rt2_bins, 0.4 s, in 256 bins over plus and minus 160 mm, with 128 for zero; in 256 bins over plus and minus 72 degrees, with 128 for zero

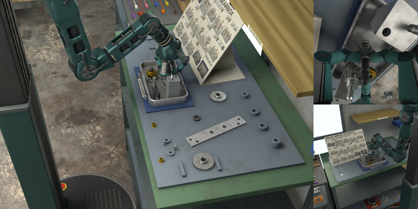R 430 94 945, 0 0 -100, -100 -1 0, 22, tips 0 -20 136, 16 9 137, -17 10 136. Base. Camera 151 -1169 1941, 14 73 -66, 98 -19 -1

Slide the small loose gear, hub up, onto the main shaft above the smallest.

0 128 128 127 128 128 128 204 128 124 129 136 132 131 122 131 131 128 128 128
